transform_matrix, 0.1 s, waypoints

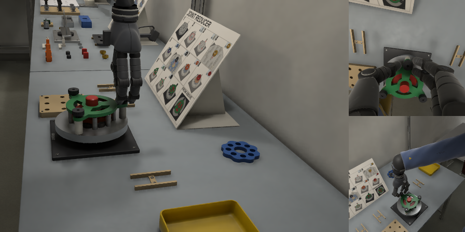R 560 -502 118, 0 0 -100, -23 -97 0, 27, tips 0 -26 176, 15 24 178, -15 24 178. Base. Camera 140 -1259 450, 56 72 -41, 81 -58 8
matrix: 0.972 -0.235 -0.001 0.560 -0.235 -0.972 0.001 -0.502 -0.001 -0.001 -1.000 0.118; gripper: 0.027; thumb: 0.000 -0.026 0.176; index: 0.015 0.024 0.178; middle: -0.015 0.024 0.178
base: 0.000 0.000 0.000

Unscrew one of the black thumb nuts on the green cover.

matrix: 0.665 -0.747 0.000 0.561 -0.747 -0.665 0.003 -0.503 -0.002 -0.002 -1.000 0.118; thumb: 0.000 -0.025 0.176; index: 0.015 0.023 0.178; middle: -0.015 0.025 0.178
